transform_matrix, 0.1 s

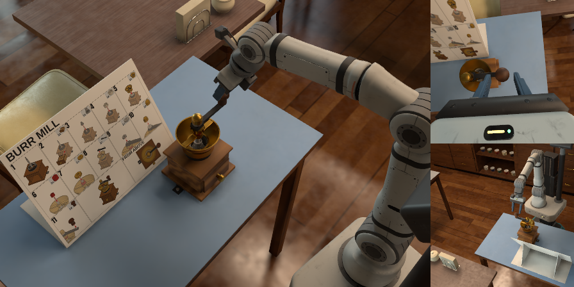R 551 87 267, 38 5 -92, 14 -99 0, 50. Camera -115 705 1245, 45 -40 -80, -65 -76 1
matrix: 0.914 0.142 0.380 0.551 0.132 -0.990 0.052 0.087 0.384 0.003 -0.923 0.267; gripper: 0.050

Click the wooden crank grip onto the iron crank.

matrix: 0.915 0.142 0.378 0.539 0.132 -0.990 0.051 0.086 0.382 0.003 -0.924 0.305
